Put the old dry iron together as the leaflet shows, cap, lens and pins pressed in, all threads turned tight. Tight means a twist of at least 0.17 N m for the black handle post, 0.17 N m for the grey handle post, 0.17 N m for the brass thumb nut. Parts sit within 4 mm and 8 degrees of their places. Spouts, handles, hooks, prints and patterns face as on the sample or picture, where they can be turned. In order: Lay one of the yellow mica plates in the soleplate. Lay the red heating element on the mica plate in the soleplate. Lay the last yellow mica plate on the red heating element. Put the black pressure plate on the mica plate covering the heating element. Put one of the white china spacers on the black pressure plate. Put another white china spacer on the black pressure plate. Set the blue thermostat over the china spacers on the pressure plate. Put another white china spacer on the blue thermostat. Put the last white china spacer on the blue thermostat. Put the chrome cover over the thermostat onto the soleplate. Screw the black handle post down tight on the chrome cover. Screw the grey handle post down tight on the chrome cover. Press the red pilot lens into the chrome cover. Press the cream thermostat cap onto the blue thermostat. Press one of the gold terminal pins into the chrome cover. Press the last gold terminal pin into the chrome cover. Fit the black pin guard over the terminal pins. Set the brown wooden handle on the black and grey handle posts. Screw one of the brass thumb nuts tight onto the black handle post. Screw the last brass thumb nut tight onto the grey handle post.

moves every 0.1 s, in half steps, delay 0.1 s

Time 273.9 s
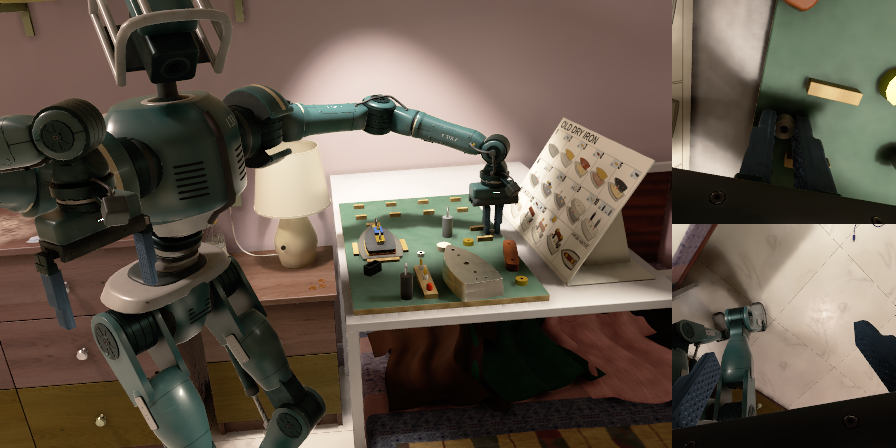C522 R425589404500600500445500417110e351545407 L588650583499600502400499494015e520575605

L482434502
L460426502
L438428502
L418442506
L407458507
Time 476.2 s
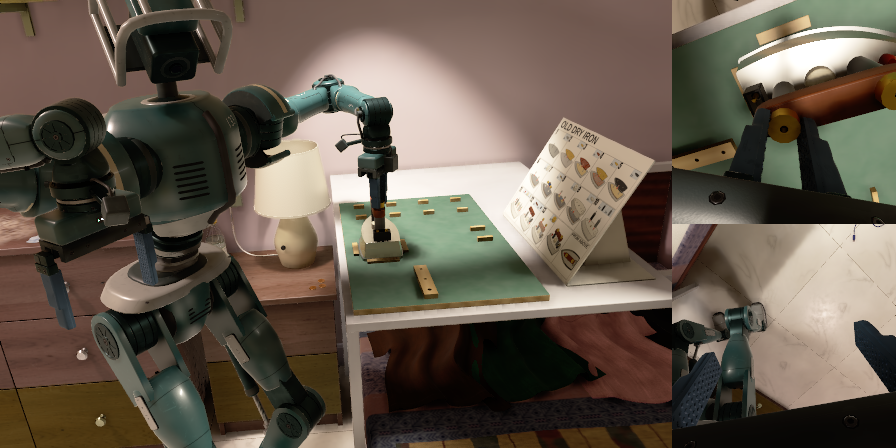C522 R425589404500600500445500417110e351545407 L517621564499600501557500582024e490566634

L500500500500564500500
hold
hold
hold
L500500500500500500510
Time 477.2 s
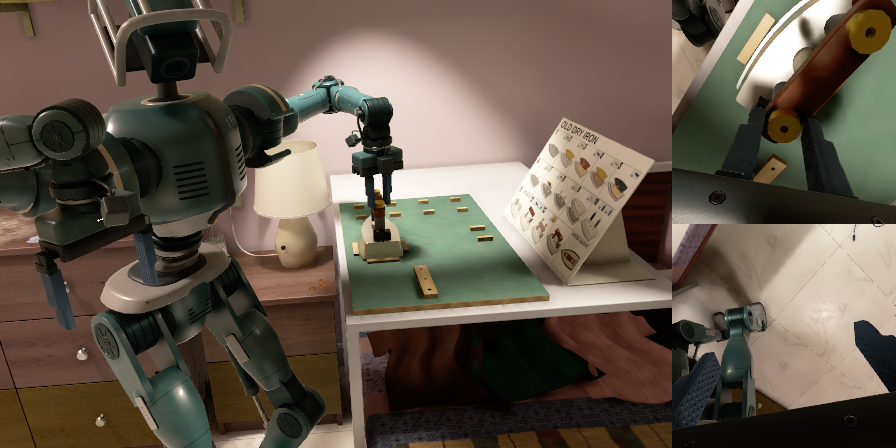C522 R425589404500600500445500417110e351545407 L517621564499600501588500548031e490566634

L500500500500404500500
L499500501500396500500
L500500500500394500500
L500500500500394500500
L500500500500394500500e504506498
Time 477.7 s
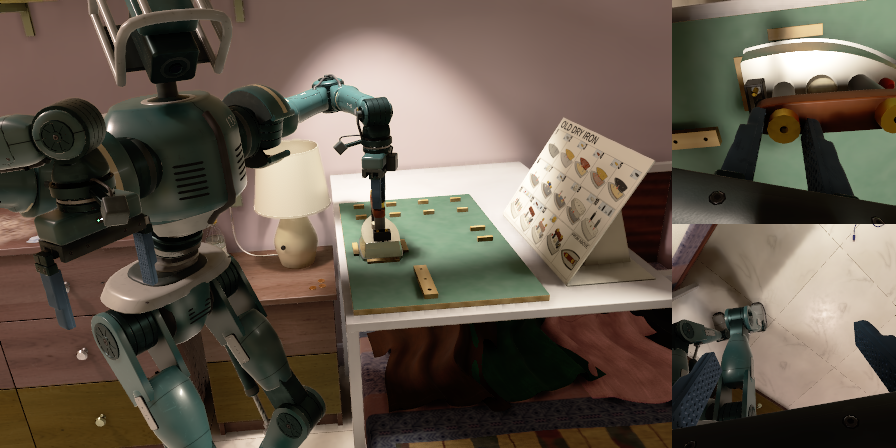C522 R425589404500600500445500417110e351545407 L517621564499600501518499598031e490565634

L500500500500394500500
L500500500500394500500
L500500500500394500500
L500500500500394500500
L500500500500392500500
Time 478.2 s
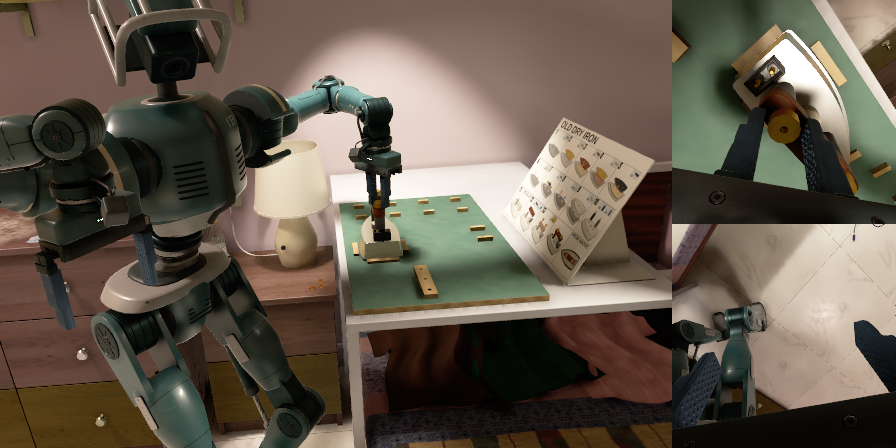C522 R425589404500600500445500417110e351545407 L517621564499600501428498569031e490566633

L500500500500392500500
L500500500499394499500
L500500500500394500500e501506501
L500500500500394500500
L501500499500394500500
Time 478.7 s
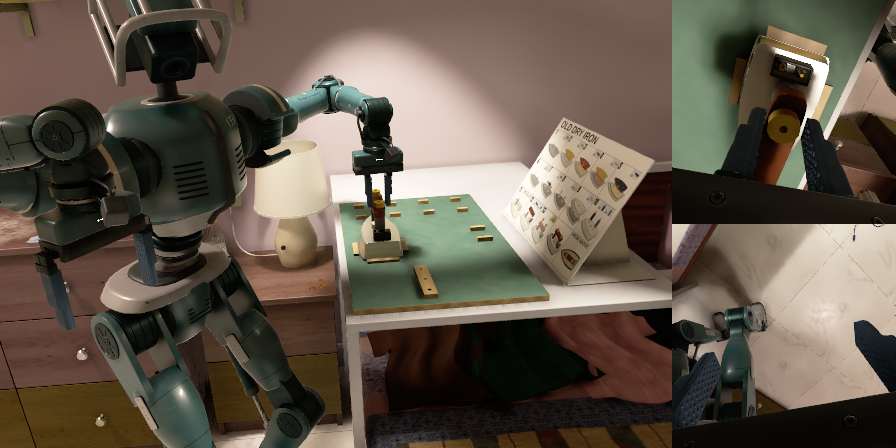C522 R425589404500600500445500417110e351545407 L517621564499600501403499477031e490566634

L500500500500394500500
L500500500500394500500
L499500501500394500500
L500500500500394500500
L500500500500394500500
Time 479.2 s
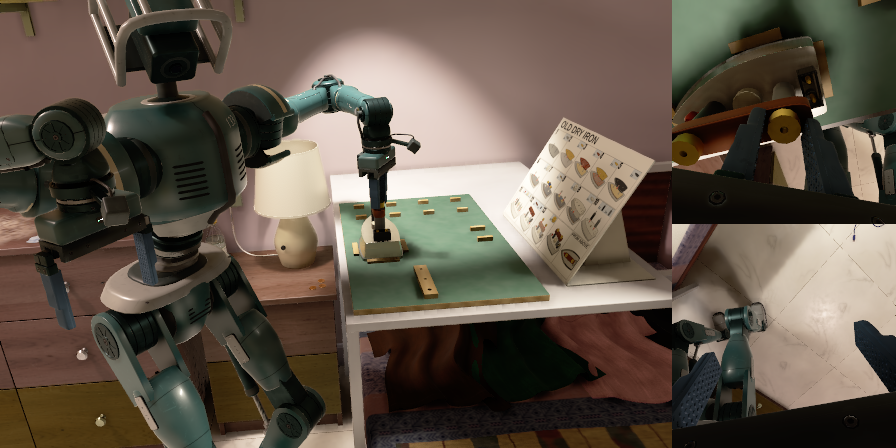C522 R425589404500600500445500417110e351545407 L517621564499600501465500406031e490566634

L500500500500394500500
L500500500500394500500e503506500
L500500500500394500500
L500500500500394500500
L500500500500394500500
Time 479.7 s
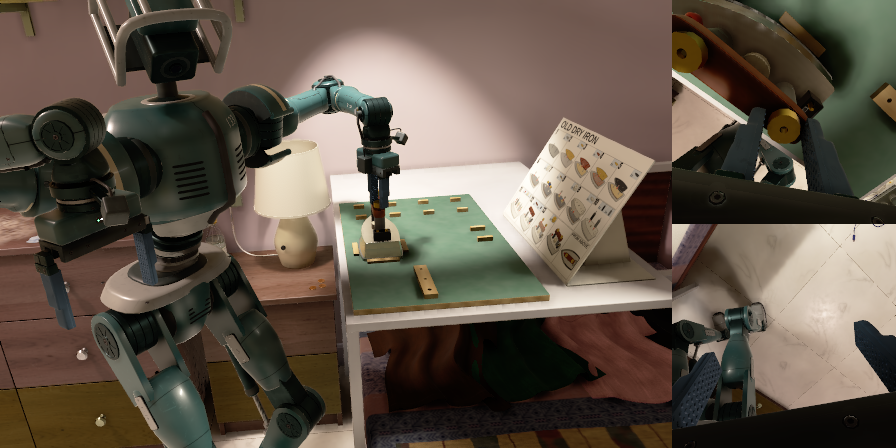C522 R425588404500600500445500417110e351545407 L517621564499600501559501419031e490566634

L500500500500394500500
L500500500500394500500
L500500500500394500500
L500500500500416500500
L500500500500458500500
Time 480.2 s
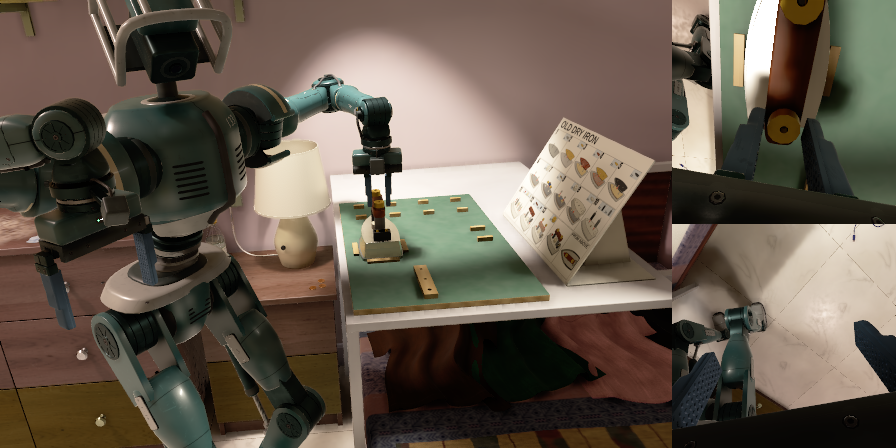C522 R425589404500600500445500417110e351545407 L517621564500600501600500503031e490565634

hold
hold
L500500500500500500484
hold
hold
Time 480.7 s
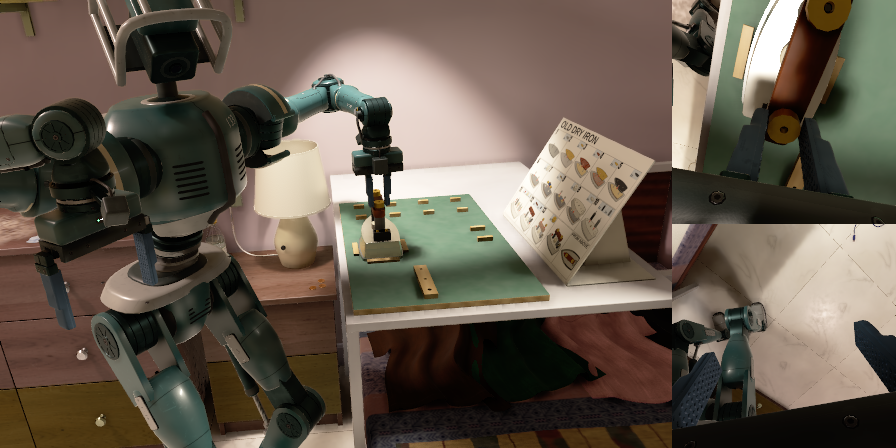C522 R425589404500600500445500417110e351545407 L517621564500600501599500513024e490565634

hold
hold
L500500500500502500492
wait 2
L500500500500544500500
L500500500500588500500e501508501
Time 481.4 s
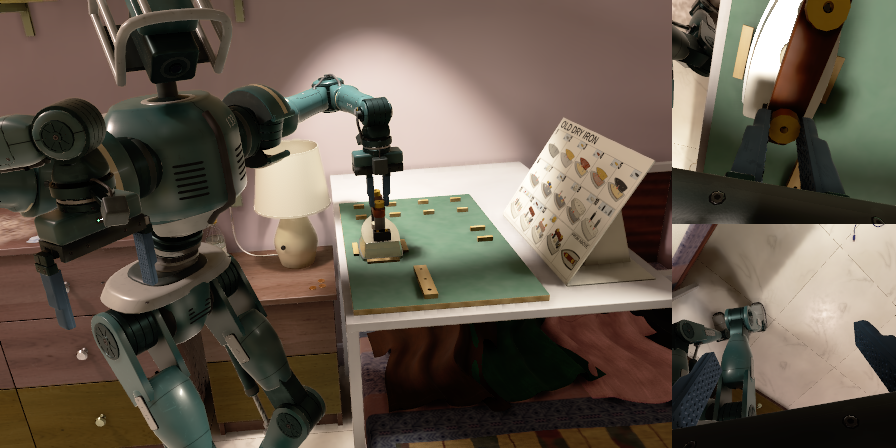C522 R425589404500600500445500417110e351545407 L517621564500600501599500513023e490565634

L500500500500604500500
L500500500500606500500
L500500500500606500500
L500500500500606500500
L500500500500606500500
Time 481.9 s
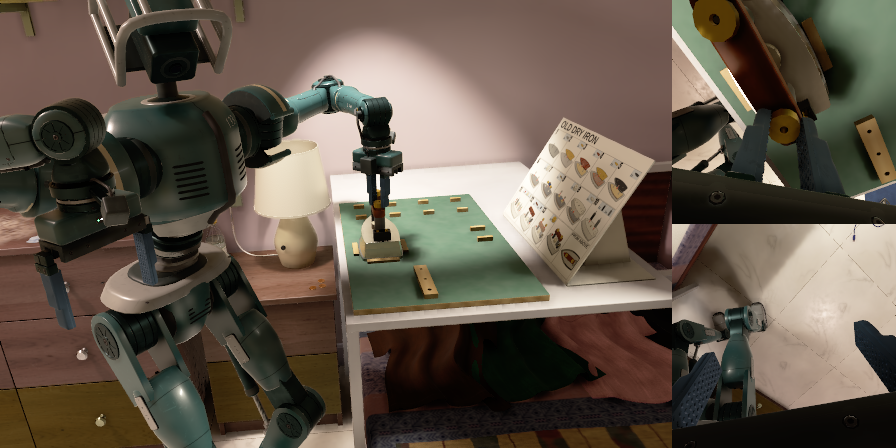C522 R425589404500600500445500417110e351545407 L517621564499600501571501430023e490566634

L500500500500606500500
L500500500500606500500
L500500500500606500500
L500500500500606500500
L500500500500606500500e503506500
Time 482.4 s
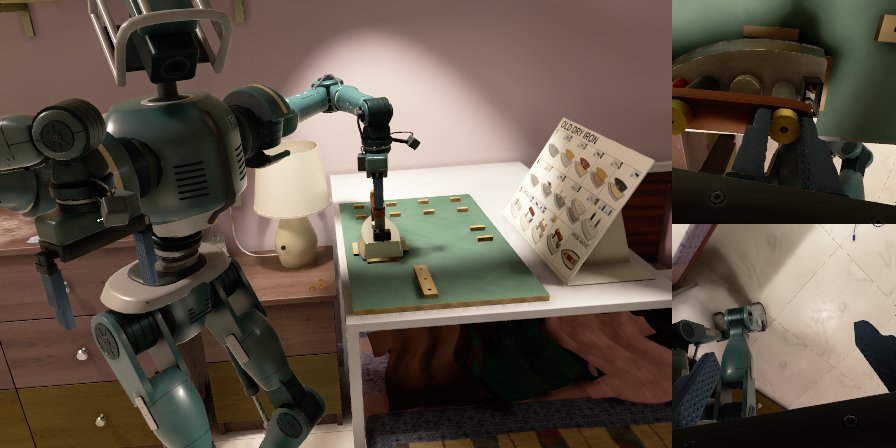C522 R425589404500600500445500417110e351545407 L517621564499600500481500402023e490565634

L500500500500608500500
L500500500500608500500
L500500500500606500500
L500500500500606500500
L500500500500606500500
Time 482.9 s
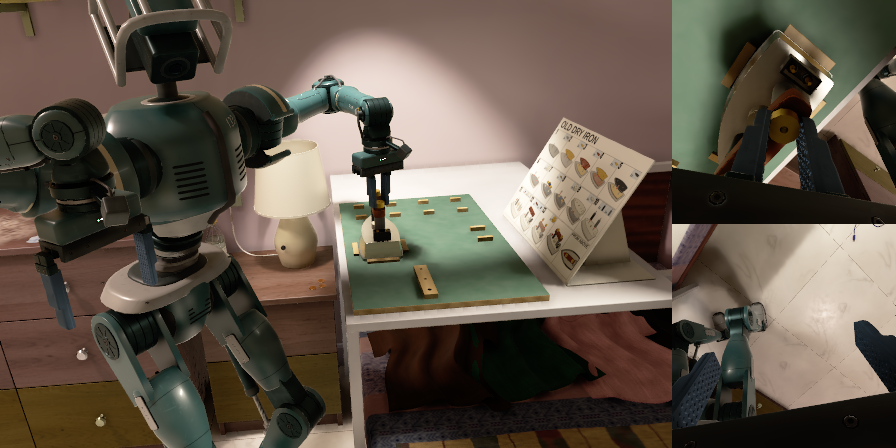C522 R425589404500600500445500417110e351545407 L517621564499600501407499462023e490566634

L500500500500606500500
L500500500500606500500
L500500500500606500500
L500500500500606500500e501504501
L500500500500606500500
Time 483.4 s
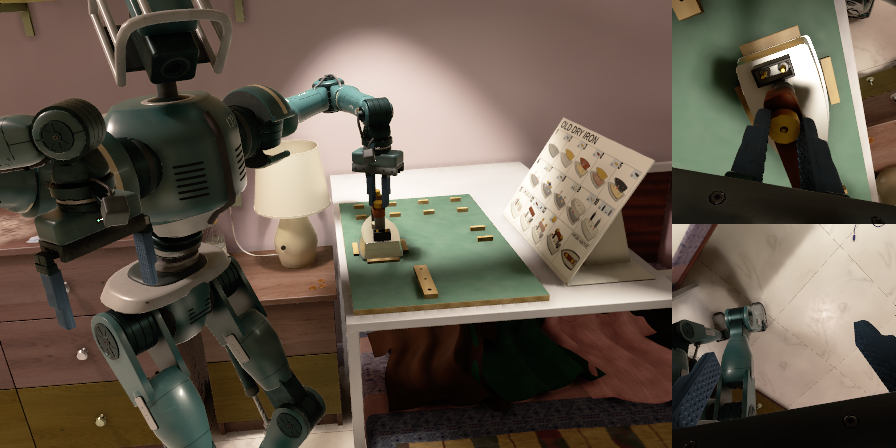C522 R425589404500600500445500417110e351545407 L517621564499600501417498556023e490565633

L500500500500608500500
L500500500500608500500
L500500500500606500500
L500500500500606500500
L500500500500606500500e501506501
